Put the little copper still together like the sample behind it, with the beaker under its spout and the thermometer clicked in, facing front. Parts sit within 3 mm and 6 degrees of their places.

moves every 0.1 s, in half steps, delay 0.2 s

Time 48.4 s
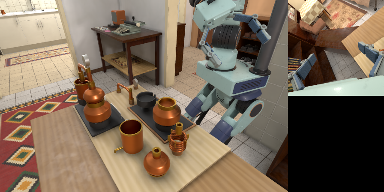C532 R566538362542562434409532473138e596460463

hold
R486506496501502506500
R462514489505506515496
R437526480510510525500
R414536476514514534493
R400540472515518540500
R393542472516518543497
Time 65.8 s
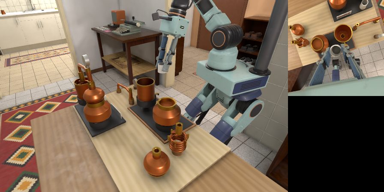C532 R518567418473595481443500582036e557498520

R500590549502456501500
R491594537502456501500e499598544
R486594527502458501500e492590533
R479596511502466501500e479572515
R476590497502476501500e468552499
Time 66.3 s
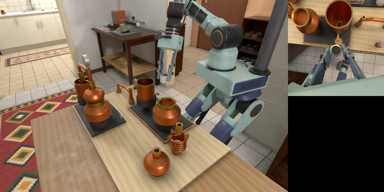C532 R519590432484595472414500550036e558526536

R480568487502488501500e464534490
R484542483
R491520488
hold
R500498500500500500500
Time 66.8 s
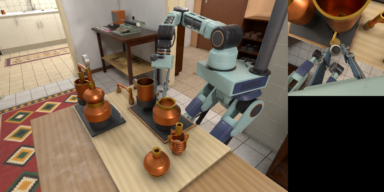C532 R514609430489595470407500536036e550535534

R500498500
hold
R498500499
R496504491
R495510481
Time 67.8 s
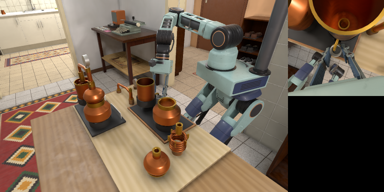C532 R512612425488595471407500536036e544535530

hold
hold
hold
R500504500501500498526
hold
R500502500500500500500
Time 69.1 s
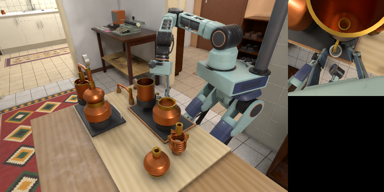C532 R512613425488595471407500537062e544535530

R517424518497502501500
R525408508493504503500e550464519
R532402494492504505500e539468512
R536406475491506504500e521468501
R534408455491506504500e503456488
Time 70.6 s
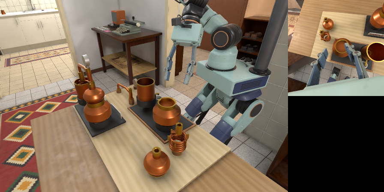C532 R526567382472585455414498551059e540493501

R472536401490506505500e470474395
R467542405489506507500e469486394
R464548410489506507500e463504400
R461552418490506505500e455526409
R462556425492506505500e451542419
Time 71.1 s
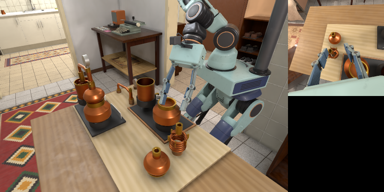C532 R518577355465579449417499556059e531487472

R468548445495506504500e458542439
R477536465496504502500e470534461
R487520483
hold
hold
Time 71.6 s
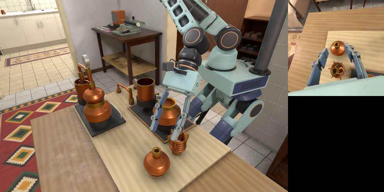C532 R511587341461576447419500559059e522496457

hold
hold
hold
R492516490
R484532481
R479544473
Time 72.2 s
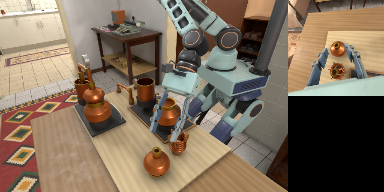C532 R510588341461575447419500559059e521497456

R478544475
R485538479
R489528487
R494514494
R499504497
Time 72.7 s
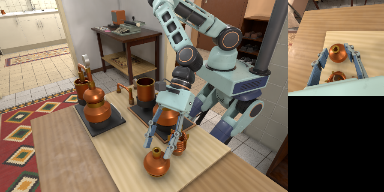C532 R506599335461575447419500559059e516506449

hold
hold
R500500500500500500460
R500500500500500500460
R500500500500500500460
R500500500500500500460
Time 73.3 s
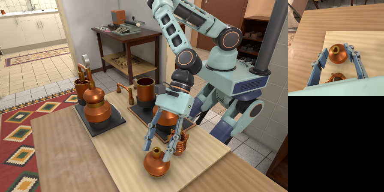C532 R506599334461575447419500559056e516506448

R500500500500500500461
hold
hold
hold
hold
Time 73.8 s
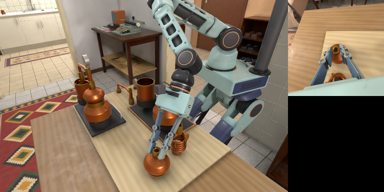C532 R506599334461575447419500559025e516506448

hold
R497476505
R495452511500502500500e515470521
R493430526500512500500
R487420544500524500500
R489416559500530500500
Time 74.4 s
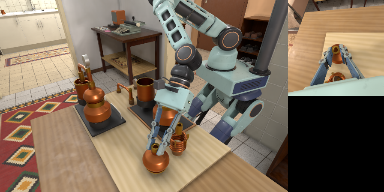C532 R504590337459575449422500562025e519500452

R493420569500534500500e552440541
R499428574500534500500
R504432578500534500500
R514436584500534500500
R525444586500534500500e564454544
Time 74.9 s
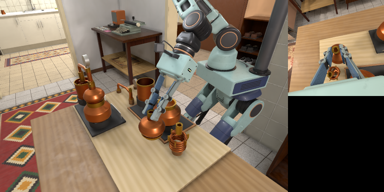C532 R503570356446575462444501583025e534483464

R536454587500534500500e560462539
R545468584500534500500e555470533
R552488576500532500500
R553508563500526500500
R540524541501516498500
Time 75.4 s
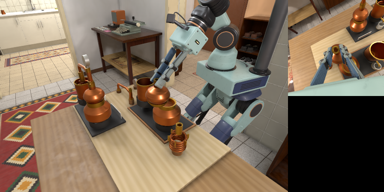C532 R512560377438575478468501595025e550474474

R524532522
R509522508
hold
hold
hold
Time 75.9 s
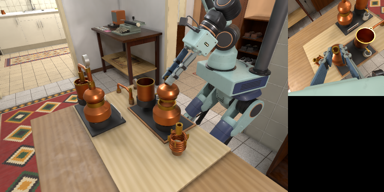C532 R519565385436575484478501597025e553472474

R497510501
R494518501
R496520500
R497518501
R500518500
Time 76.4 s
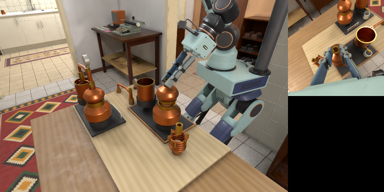C532 R519568385436576484478501597025e553472472

R500518500
hold
R502504501
R499502502500500500500
hold
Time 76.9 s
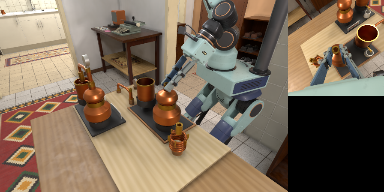C532 R519571385436575484477501597025e553471469

R499504502500500500524
hold
hold
hold
hold
hold
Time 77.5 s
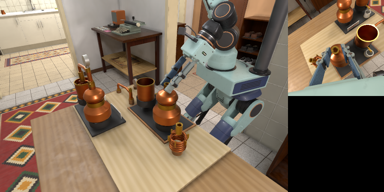C532 R518572385436575484477501597049e553471469

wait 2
R511480502
R520460503
R529452494501498498500
R536454480502496497503
R542466458503492495500
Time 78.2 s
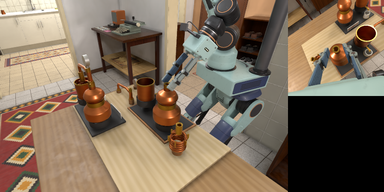C532 R521566385436575484477501597049e554471473

R542484439501490494503
R537508429501490494500
R529530429503488495500
R519542434503488495500
R510546445501490494500e489506437
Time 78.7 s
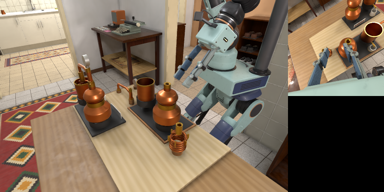C532 R532562371441579481470500595053e558468460

R501554452500490493500e462520444
R498562454501490494500
R493554465501492494500
R493542477500494496500
R494522491
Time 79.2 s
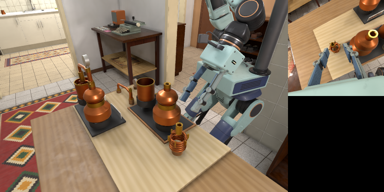C532 R533577356448582478461500592053e550472444

hold
hold
hold
hold
R490516494
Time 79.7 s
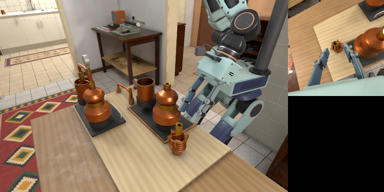C532 R532580355449583477460500591053e548474442

R478532489
R473544486
R472544488
R476536490e469528481
R484528492e477522488
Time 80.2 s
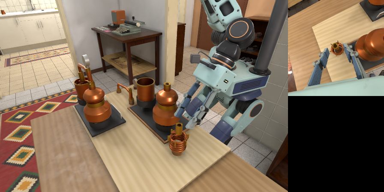C532 R528587353449583477460500591053e542479437

R490514496e488512493
R498504499e497504498
hold
hold
R500498500500500500483
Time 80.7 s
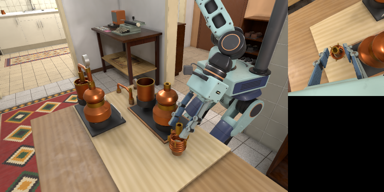C532 R525592351449583477460500591053e539482435

R501498498500500500460
R501498498500500500460
R503500499500500500460
R500500500500500500466
R500500500
hold
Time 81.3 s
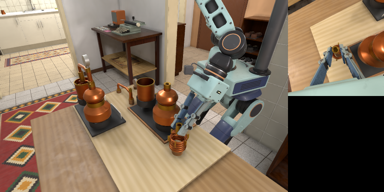C532 R525592351449583477460500591021e539482435

hold
hold
R500482500
R497462501
R486444508
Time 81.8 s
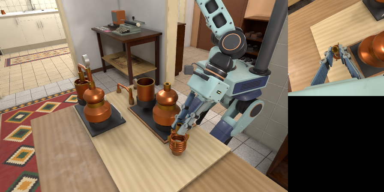C532 R525591351449583477459500591021e540481436

R473436514
R459426522e526472561
R449418530499500502500e525474570
R446418538e527476571
R449420541e526482568
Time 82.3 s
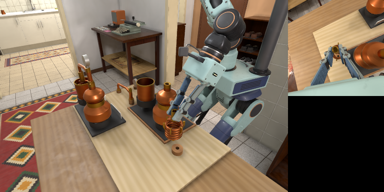C532 R517572356449583477459500591021e546474450

R450424547
R449426553
R455432559
R458434565e504512578
R461440575
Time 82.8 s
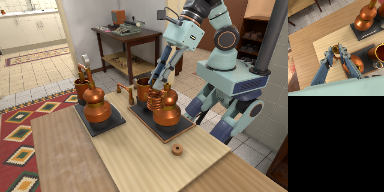C532 R504554367449583477459500591021e552471470

R464448581
R474460588
R482472594499502502500
R490490600
R500506599
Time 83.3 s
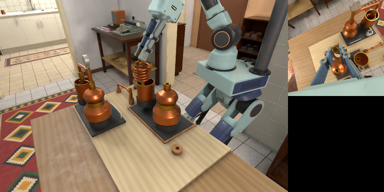C532 R496540389449583477459500591021e554478494

R509526588
R515540575
R514546551501500498500
R509538527
R505522510
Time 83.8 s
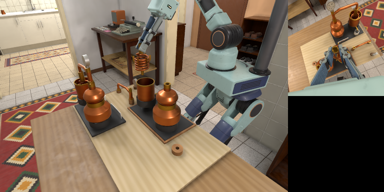C532 R497547414449583477460501591021e561489514

R502508504
hold
hold
R500516500
R503534499
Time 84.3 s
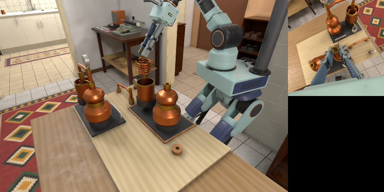C532 R498550415449583477460501591021e561490515

R503546499
R503548499
R500550500
R500550500
R500548500
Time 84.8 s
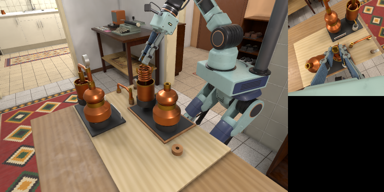C532 R498561415449583477460501591021e560490515

R500544500
R503536499
R502526501
R500520500
R500518500
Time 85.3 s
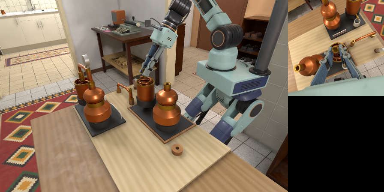C532 R498572415449583477460501591021e558490513

R500518500
R500516500
R500510500
hold
hold
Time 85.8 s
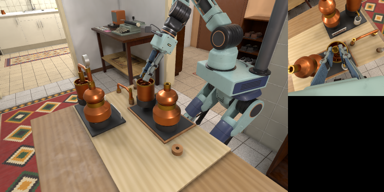C532 R498577415449583477459501591021e556490512

R500508500500500500525
hold
hold
hold
hold
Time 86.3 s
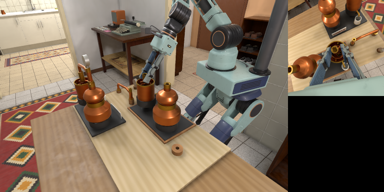C532 R498578415449583477459501591046e556490511

hold
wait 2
R509476505e512504512
R515452509502498501500e524506522
R512442515510488504500
R506442518518476509500
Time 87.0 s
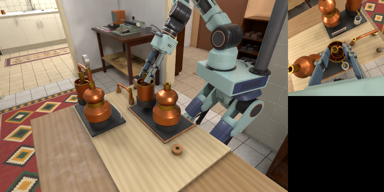C532 R499574415449583477459500591046e559490514

R493454526523468512500
R484474537525466513500
R477498545528464512500
R476512546529462513497
R475524548528460515500
